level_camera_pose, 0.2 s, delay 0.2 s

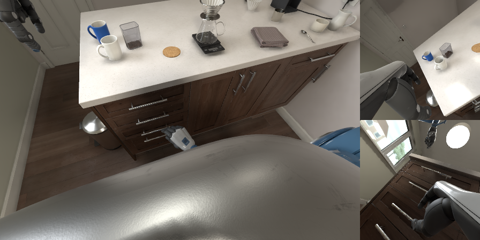R -90 843 428, -65 53 55, -41 -85 33, 21, tips 21 37 177, 21 96 178, 9 62 106, -14 57 94, -30 56 85. L -418 225 438, 0 100 0, 34 0 -94, 51, tips 21 -17 177, 21 -116 178, 9 -62 105, -14 -57 94, -30 -55 85. Camera 922, 0 84 54, 100 0 0
R477711357435553555459415533021t500500500i500500500m500500500r500500500l500500500 L395556360500600500534500406051t500500500i500500500m500500500r500500500l500500500

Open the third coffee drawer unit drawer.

R472714364432546557464411529019t500501500i500499500 Ll501500500
